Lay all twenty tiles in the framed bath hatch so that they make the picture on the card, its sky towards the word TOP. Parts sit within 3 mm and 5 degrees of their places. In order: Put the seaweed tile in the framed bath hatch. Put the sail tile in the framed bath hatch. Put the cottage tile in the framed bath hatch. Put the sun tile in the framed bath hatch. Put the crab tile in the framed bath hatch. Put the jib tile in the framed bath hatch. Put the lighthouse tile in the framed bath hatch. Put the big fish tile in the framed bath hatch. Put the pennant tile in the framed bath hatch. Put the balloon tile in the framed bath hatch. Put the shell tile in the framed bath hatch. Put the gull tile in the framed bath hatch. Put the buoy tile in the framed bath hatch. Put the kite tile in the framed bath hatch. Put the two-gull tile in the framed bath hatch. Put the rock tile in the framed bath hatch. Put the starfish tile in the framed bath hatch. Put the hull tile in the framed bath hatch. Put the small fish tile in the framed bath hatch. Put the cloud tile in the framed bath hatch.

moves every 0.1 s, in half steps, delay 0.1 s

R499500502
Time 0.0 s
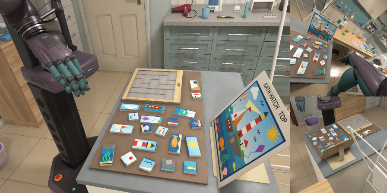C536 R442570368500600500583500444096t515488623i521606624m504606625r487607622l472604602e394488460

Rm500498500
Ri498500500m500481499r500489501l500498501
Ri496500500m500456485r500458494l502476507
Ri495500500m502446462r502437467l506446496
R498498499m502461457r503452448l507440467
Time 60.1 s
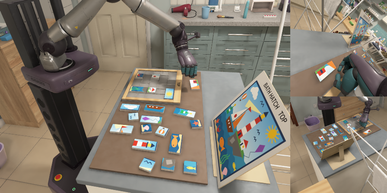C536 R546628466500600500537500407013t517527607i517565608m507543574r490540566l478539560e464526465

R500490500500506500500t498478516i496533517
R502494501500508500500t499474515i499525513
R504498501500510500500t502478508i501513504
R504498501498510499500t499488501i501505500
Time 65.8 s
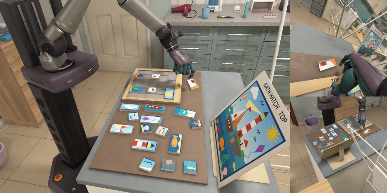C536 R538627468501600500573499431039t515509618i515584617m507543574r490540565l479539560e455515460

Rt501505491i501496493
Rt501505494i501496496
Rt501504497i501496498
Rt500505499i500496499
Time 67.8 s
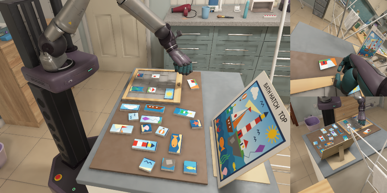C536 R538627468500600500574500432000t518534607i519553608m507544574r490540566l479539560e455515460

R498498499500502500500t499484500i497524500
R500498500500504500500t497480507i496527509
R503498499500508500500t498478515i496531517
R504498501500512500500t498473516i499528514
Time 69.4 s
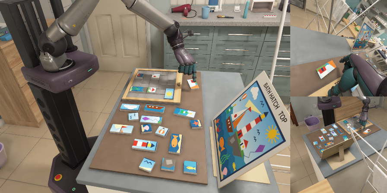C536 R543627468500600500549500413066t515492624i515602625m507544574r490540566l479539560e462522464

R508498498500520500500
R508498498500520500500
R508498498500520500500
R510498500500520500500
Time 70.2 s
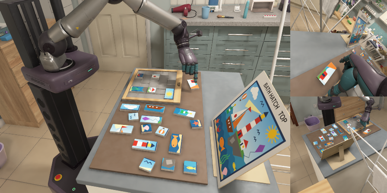C536 R547627468500600500529500404066t515492624i515602625m507544574r490540566l479539560e466529466

R508498498500520500500
R508500498500520500500
R508508498500520500500
R510516500499518497500
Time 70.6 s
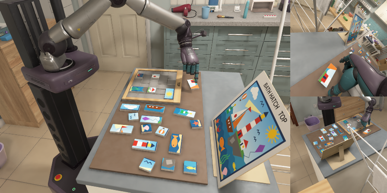C536 R549627468500600500519500402066t515492624i515602625m507544574r490540566l479539560e468533467

R508524498498518499500
R508526498500516500500
R506526499500514500500
R503524499
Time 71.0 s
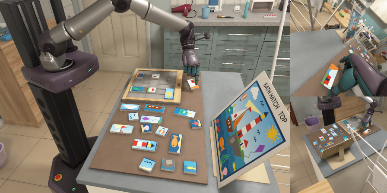C536 R551630468500600500509500400066t515492624i515602625m507544574r490540566l479539560e471539469

R500516500501506498500
hold
hold
hold
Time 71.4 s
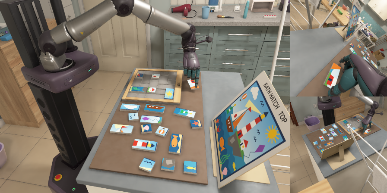C536 R551633468500600500506500400066t515492624i515602625m507544574r490540566l479539560e472541469

hold
R498500499
R498506499
R498510499500498500500
R498512499e503510509
R497512501
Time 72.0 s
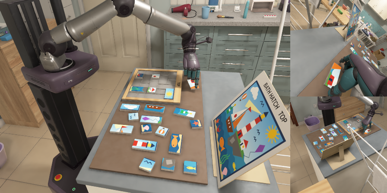C536 R552635468500600500506500400066t515492624i515602625m507544574r490540566l479539560e473542469

R497514501
R497512501
R498512499
R498510499
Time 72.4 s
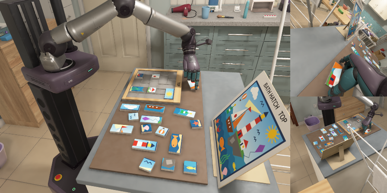C536 R552637468500600500506500400066t515492624i515602625m507544574r490540566l479539560e473543470

hold
R496506499
R496504499
R496504499
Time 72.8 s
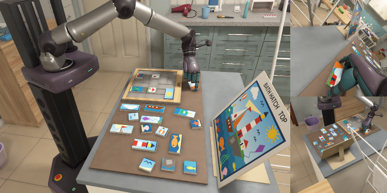C536 R552638468500600500506500400066t515492624i515602625m507544574r490540566l479539560e473543470

R498504499
R498504499
R497506501
R497498501
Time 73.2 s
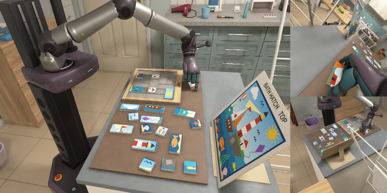C536 R552639468500600500506500400067t515491624i515602625m507544574r490540566l479539560e473544470

hold
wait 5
Re498500513
Re496498524
Rt500505501i500496500e496498531
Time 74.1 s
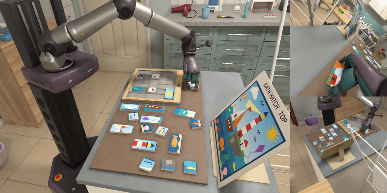C536 R552639468500600500506500400067t515491624i515602625m507544574r490540566l479539560e473543472

R497500498500498500500t500506501i500495501
Rt500506500i500494500
Ri500494500
R497502501t500504500i500494500
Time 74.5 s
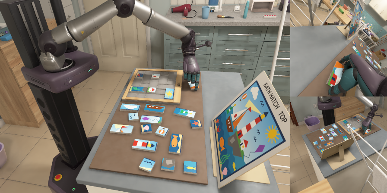C536 R552639468500600500507500400060t515496624i515599625m507544574r490540566l479539560e473543474

Rt500506500i500492500
Rt500506500i500491499
Rt500504501i500494502
Rt501511501i501488502m500500498r500501498l500500498
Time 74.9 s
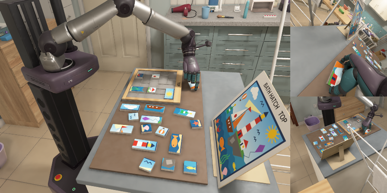C536 R552639468500600500507500400056t515498624i515595624m507544574r490540566l479539560e473543474

R497500498t501519501i501482502m500500497r500500497l501500497
R497498498t501521501i502479501m500500497r500500497
R497488498500500500500m500500497r500500497l501501497
R496474499i501479501m500500497r500500497
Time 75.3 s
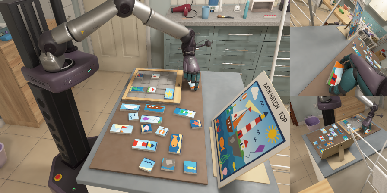C536 R552639468500600500507500400055t515499624i515595625m507544571r490540563l479539557e472543474

R488460499500486500500m500500497r500500497l500500498
R478452500500468500500m500500497r500500497l500500498
R461452500500440500500
R444458503500412500500m500500497r500501498l500501498e429382473
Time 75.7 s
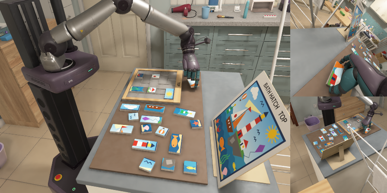C536 R550633468500600500517500401055t515499624i515594625m507544567r490540559l479540554e468534472

R429464505500386500500e413374465
R417470504500370500500m500500497r499501498l500501498
R409476506500362500500
R407480509502362501500
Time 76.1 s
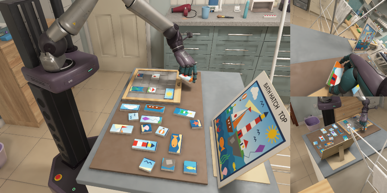C536 R540628468500600499570499429055t515499624i515594625m507544564r490541557l478541552e454514466

R416488510502380501500m500501499r500502499l500501499
R431492509502404501500
R445496506502422501500e467476470
R456498504500432500500e477484477
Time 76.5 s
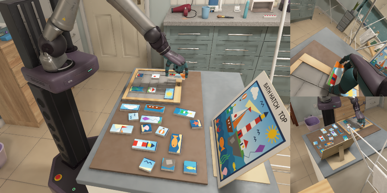C536 R528626470500600499599500484055t515499624i515594625m507545563r490543556l478542551e444506458

R456498501501430498500e482486498
R443498502501410498500e485490487
R426500505502386501500e488494475
R412506505501368503500e499504463
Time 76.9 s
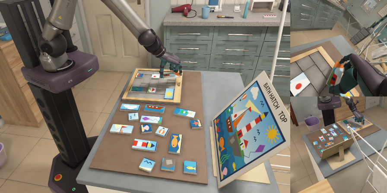C536 R522626470501600499596499527056t515499624i515594625m507545562r490543556l478542551e441504456

R408510503501364503500e510514463
R412518501501368503500
R422522500501382503500
R440526500501406503500
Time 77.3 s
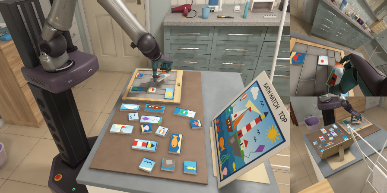C536 R508628471501600499554500584056t515499624i515594625m507545562r490543556l478542551e443506450

R458522498501434503500t499520500
R477516499502462501500
hold
hold
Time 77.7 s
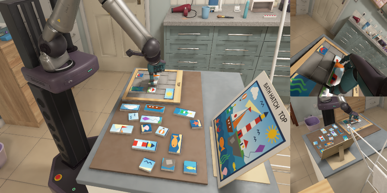C536 R502631471500600500521500598056t514499624i515594625m507545562r490543556l478542551e447509448

hold
hold
R494504501
R493510503t502520501
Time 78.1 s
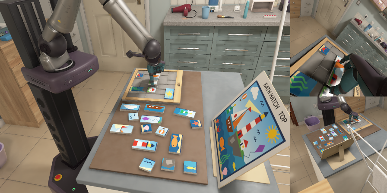C536 R502631471500600500519500598056t514499624i515594625m507545562r490543556l478542551e447509448

R493514503
R496514502
R497510501
hold
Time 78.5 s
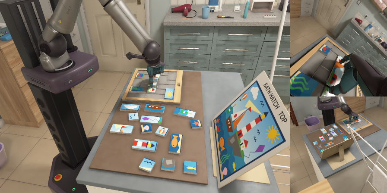C536 R501634472500600500519500598056t515499624i515594625m507545562r490543556l478542551e448511447

R498500499
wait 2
Rt500510501i501490501
R498498499t499500500i499500500
R498496499t500498500i500502500
R497492501t500496500i500504500
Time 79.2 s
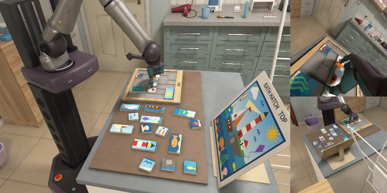C536 R501634472500600500519500598058t515497624i514596625m507545562r490543556l478542551e448511447

R497484501t500493500i500507500m500499503r500499502l500499501
R496476499t500495500m500499507r500497503l501497503
R496478499i500502500m500498507r500498506l501498506
Rm500500506r500499504l501498505
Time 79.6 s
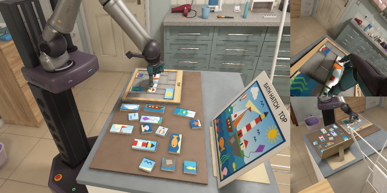C536 R501631472500600500519500598067t515491624i514603625m507543569r490540559l479540554e447509448

Rm500500505
Rr500500502l500500502
R498498499l500500502
Rr500500502
R498496496t500507500i500494500r500500503l500500502
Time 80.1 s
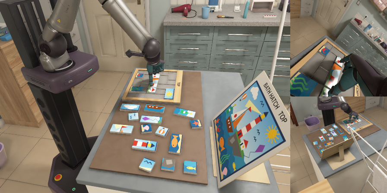C536 R501631472500600500519500598067t515491624i515602625m507543574r490540563l478539558e446509448

R496486481t500513500i500488501
R495476458t500512498i500488496
R491476421t500509493i500489490e484490484
R484484388500502500500t500505493i500495492
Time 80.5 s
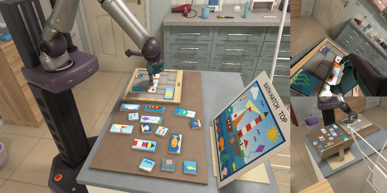C536 R501628466500600500519500598043t515506622i515585621m507543574r490540566l478539560e444508447

R480492358t500503494i500497493
R478496340t500503496i500500499
R478498330500502500500t500505498i501496499r500500499l501500499
R478500326t498502497i500500499r500500501l501500500e502526436
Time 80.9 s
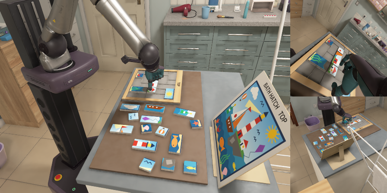C536 R498627443500600500520500598037t515511615i515582616m507543574r490540566l478539560e443509438

R478502326t500500498r500500501
R478506326499502502500
R476514325
R476520325
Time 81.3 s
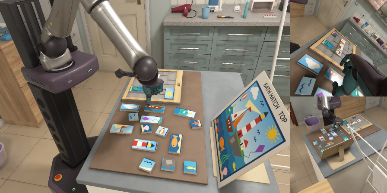C536 R495628415500600500521500598037t515511613i515583614m507543574r490540566l479539560e444515427

R476526325500502500500e511572416
R477530327e510580415
R477532337498502499500e507586418
R480530351e502586422
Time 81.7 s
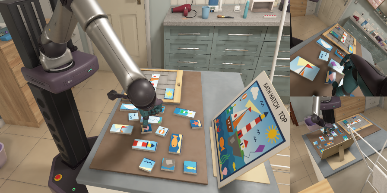C536 R492632391500600500522500598037t515511613i515583614m507543574r490540566l479539560e445524417

R483528382
R487524416
R490518450
hold
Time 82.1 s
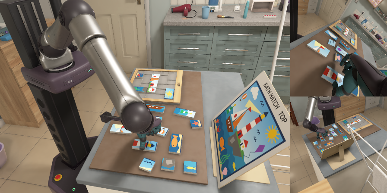C536 R490636373500600500522500597037t515511613i515583614m507543574r490540566l479539560e445536406

hold
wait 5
R501498503
hold
hold
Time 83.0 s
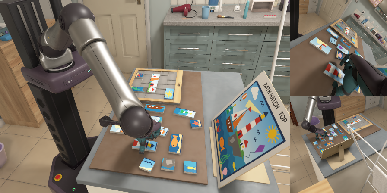C536 R490637371500600499523500597037t515511613i515583614m507543574r490540566l479539560e445538404

R499520504t501505493i501495493
R501538506
R501538506502502501500t501504495i501496495
Rt501504498i501496499
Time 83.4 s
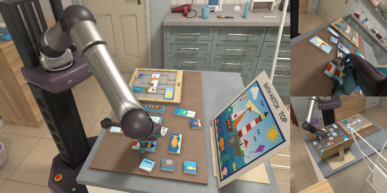C536 R490641371500600500523500597029t516516607i516578607m507543574r490540566l479539560e446541403

Rt501505499i501495500
R496502502t500505500i500495500
Rt499499500i500495500
Rt499500500i500499500r500500499
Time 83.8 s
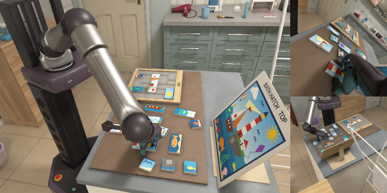C536 R490643372500600500523500597024t516519606i517572608m507543574r490540566l479539560e446541403

R499498502t501504499i501496498m500500498r500500497l500500498
R498494499t501509498i501493497m500500497l500500497
R500482500t501509498i501492497m500500497r500500497
R499470504t501510498i501491498m500500497r500500497l501501497
R504458522m500500497r500500497
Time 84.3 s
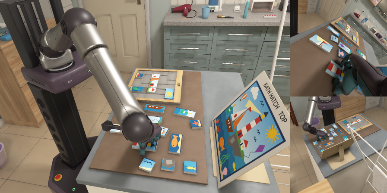C536 R490641371500600500523500597022t516520606i517572607m507543570r490540563l479539557e446540403

R510454546500498500500m500500497r500500497l501501498
R523456583i502490497m500500497r500500497l500500498e510442553
R533462619e513434569
R543468650500498500500m500500497r500501497l500500498e517430582
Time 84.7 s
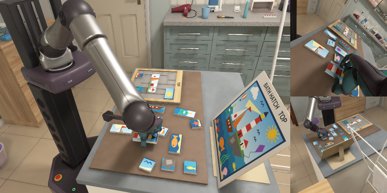C536 R493635379500600500523500597022t517521607i517572608m507543567r490540559l479540554e446532410

R547472670e514432587
R550478679500498500500e514440587
R550486683m500501499r499501499l500501499e515450585
R551492685500498500500e515462581
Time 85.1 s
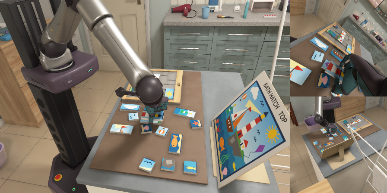C536 R501631405500600500522501598022t517521607i517572608m507543564r490541557l479540552e449521424

R551494685e517470579
R550498683501498498500t501510497m500501499r500502499l500501499e518478577
R551500682501498498500e522486575
R547508672e526498568
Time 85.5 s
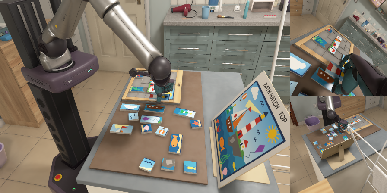C536 R509631435500600499521501598023t517521607i517572608m507545563r490543556l478542551e451517437

R543518657500498500500e529508561
R531524625500498500500e529514546
R523522591e524516533
R513514552e516512518
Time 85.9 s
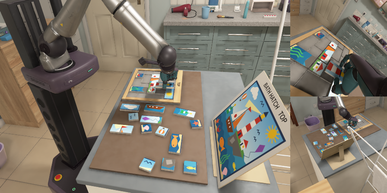C536 R516634458499600499520501598023t517521607i517572608m507545563r490543556l478542551e456519445

R505506525e509506508
R499502509
R498500503501500498500
hold
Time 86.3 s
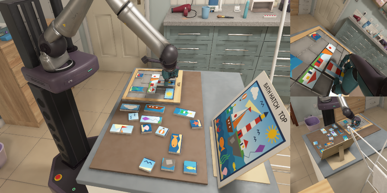C536 R518635463500600499520501598023t517521607i517572608m507545563r490543556l478542551e457519446

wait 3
R497498498
R495498497
hold
hold
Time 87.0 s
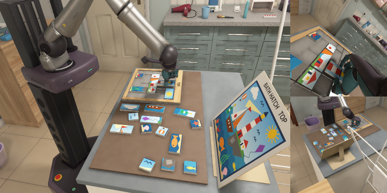C536 R518635463500600500520500598023t517521607i517572608m507545563r490543556l478542551e457519446

hold
R498506499
R498512499
R498516499
R498516499
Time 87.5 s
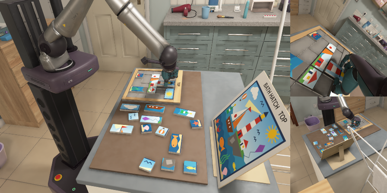C536 R518637463500600500520500598023t517521607i517572608m507545563r490543556l478542551e457520445

hold
hold
hold
hold
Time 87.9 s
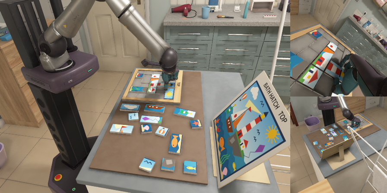C536 R518638463500600500520500598023t517521607i517572608m507545563r490543556l478542551e458521445

Rt500505499i500495499
Rt500499500i500499500
R497496501t500498500i500502500
R498494499t498496500i500504499
R498484499t499491505i499511506m500499503r500499502l500499501
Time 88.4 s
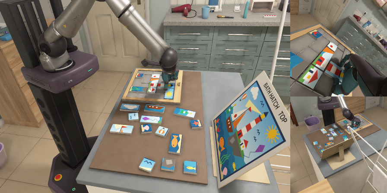C536 R518638463500600500520500598026t517518607i517574608m507545563r490543556l478542551e458521445

R498474496t499492506i499509506m500499507r500496504l501497503
R496464481500510500500i498505505m500498507r500499505l500499504
R496458456500522500500i499501501m500500506r500499503l500499503
R496460417500542500500m500500505r500501504l501499505
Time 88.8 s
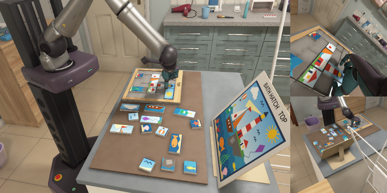C536 R518634460500600500524500597038t516510613i515583614m507543570r490541561l478540555e455518445

R498466382500560500500e464474471
R497478351500574500500r500500503l501500504e465480462
R498488332500584500500r500500502e469486457
R498494322500590500500e473494455
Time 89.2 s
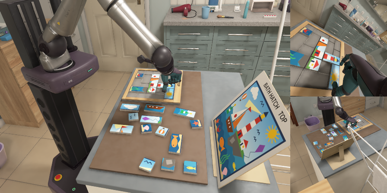C536 R518630440499600500557500582038t516510613i515583614m507543574r490541565l479539559e450514439

R498496317498594499500r500499501e477498455
R498502315498594499500e483504457
R497506316498594499500r500499501e491512460
R496516314498594499500e501522460
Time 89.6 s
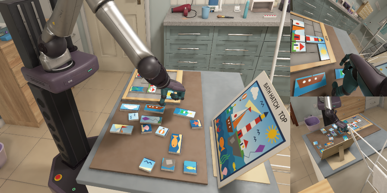C536 R518630411499600500590501544038t516510613i515583614m507543574r490540566l479539560e446514432

R497522316498592499500e510530461
R497528326498588499500e517538464
R497530344498580499500e523542470
R497528377498564499500e524540475
